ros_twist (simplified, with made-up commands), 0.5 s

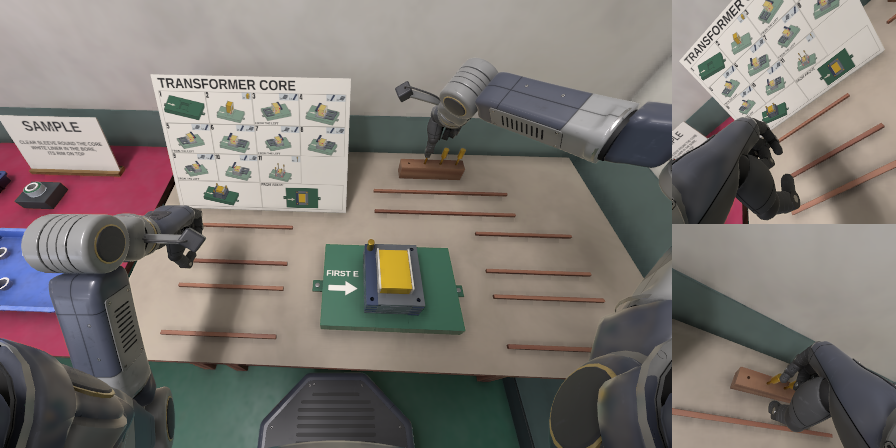R 652 -228 132, -1 2 -100, 95 -30 -1, 16, tips 15 25 124, 15 69 126, 6 43 74, -10 40 66, -21 39 60. L 382 269 114, 0 1 -100, -100 0 0, 16, tips 17 -25 106, 17 -69 107, 6 -43 74, -10 -40 66, -21 -39 60. Base. Head 0 55. Camera 105 0 591, 57 0 -82, 0 -100 0

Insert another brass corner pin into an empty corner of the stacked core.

right_twist: {linear: {x: 0.058, y: -0.035, z: -0.021}, angular: {x: 0.00, y: 0.00, z: 0.00}}
right_gripper: {position: 0.016}
right_thumb: {thumb_x: 0.000, thumb_y: 0.000, thumb_z: 0.000}
right_index: {index_x: 0.000, index_y: 0.000, index_z: 0.000}
right_middle: {middle_x: 0.000, middle_y: 0.000, middle_z: 0.000}
right_ring: {ring_x: 0.000, ring_y: 0.000, ring_z: 0.000}
right_little: {little_x: 0.000, little_y: 0.000, little_z: 0.000}
left_twist: {linear: {x: 0.000, y: 0.000, z: 0.000}, angular: {x: 0.00, y: 0.00, z: 0.00}}
left_gripper: {position: 0.016}
left_thumb: {thumb_x: 0.000, thumb_y: 0.000, thumb_z: 0.000}
left_index: {index_x: 0.000, index_y: 0.000, index_z: 0.000}
left_middle: {middle_x: 0.000, middle_y: 0.000, middle_z: 0.000}
left_ring: {ring_x: 0.000, ring_y: 0.000, ring_z: 0.000}
left_little: {little_x: 0.000, little_y: 0.000, little_z: 0.000}
cmd_vel: {linear: {x: 0.000, y: 0.000}, angular: {z: 0.000}}
head: {pan: 0.00, tilt: 0.00}
